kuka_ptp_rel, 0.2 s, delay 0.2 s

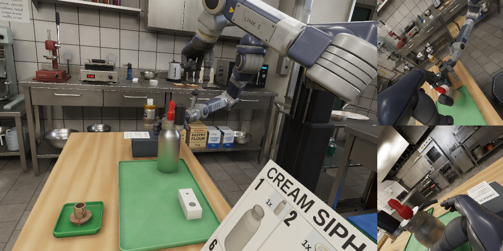R joints 94 40 -126 110 41 -2 74, 455 -61 984, 28 95 -18, 96 -28 0, 96, tips 15 -12 123, 21 105 124, 4 106 125, -13 107 122, -28 105 102. L joints 45 95 -64 95 118 -84 -30, 419 91 1179, 0 0 -100, -5 100 0, 70, tips 15 -4 125, 24 -89 126, 6 -90 126, -10 -40 66, -21 -39 60. Torso joints 622. Base. Camera 664 758 1266, -30 -90 -30, -95 29 9

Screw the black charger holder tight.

R: PTP_REL {A1 -0.03, A2 0.06, A3 0.00, A4 -0.03, A5 0.02, A6 0.07, A7 0.05}
L: GRIP(70.1)
